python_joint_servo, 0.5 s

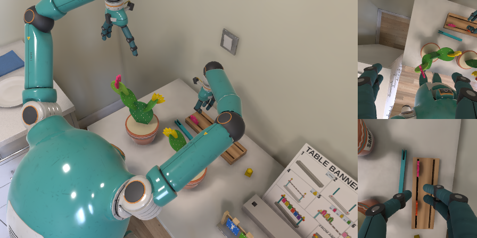R joints 129 48 -102 75 119 -74 54, 594 -87 168, 4 11 -99, 99 -11 3, 21, tips 0 -19 146, 12 19 146, -12 19 147. L joints 156 70 -88 84 -50 115 -35, 420 199 460, 0 0 -100, 0 -100 0, 126, tips 0 75 145, 12 -74 147, -12 -74 147. Torso joints 418. Base. Camera -172 -526 1137, 51 38 -77, 63 -77 4
right.servo_j([2.254, 0.838, -1.778, 1.304, 2.069, -1.286, 0.937])
right.gripper.move(0.021)
right.move_thumb(0.000, -0.019, 0.146)
right.move_index(0.012, 0.019, 0.146)
right.move_middle(-0.012, 0.019, 0.147)
left.servo_j([2.722, 1.214, -1.544, 1.469, -0.875, 2.013, -0.615])
left.gripper.move(0.126)
left.move_thumb(0.000, 0.075, 0.145)
left.move_index(0.012, -0.074, 0.147)
left.move_middle(-0.012, -0.074, 0.147)
torso.move(0.418)
base.move(0.000, 0.000, 0.000)

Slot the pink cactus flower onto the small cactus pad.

right.servo_j([2.187, 0.609, -1.845, 1.179, 1.961, -1.227, 1.118])
left.servo_j([2.716, 1.216, -1.546, 1.474, -0.875, 2.008, -0.616])
torso.move(0.419)
